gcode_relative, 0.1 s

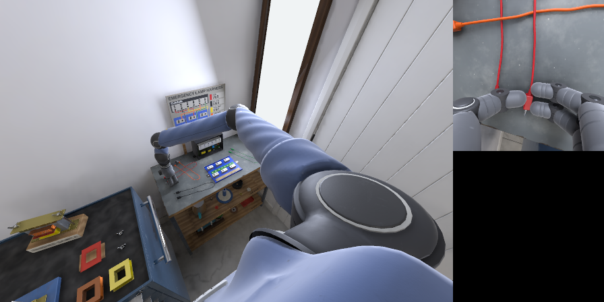R 849 -191 803, 13 1 -99, -99 -4 -13, 5, tips 0 -15 158, 15 13 159, -15 13 159. Base. Head -41 41. Camera 121 -61 1642, 56 -49 -66, -66 -75 0

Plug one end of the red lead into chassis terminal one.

G91 G1 X0.1 Y-0.1 Z0.5 A0.0 B0.0 C0.0 S0.0
